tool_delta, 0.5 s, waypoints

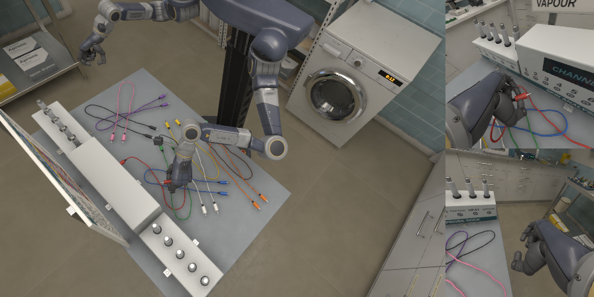R -479 855 839, 9 91 -41, -98 0 -21, 14, tips 17 26 106, 18 67 107, 6 43 74, -10 40 66, -21 39 59. L -114 902 329, -43 90 -2, -21 -8 97, 3, tips 18 -34 106, 19 -58 108, 6 -45 62, -10 -44 55, -22 -42 51. Base. Camera 982, 9 88 47, 100 -10 0

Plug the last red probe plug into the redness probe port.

R500500500500500500501t500500500i500500500m500500500r500500501l500500500 L445381472519506446497t500496498i500505497m500500500r500500500l500500500 B500500500
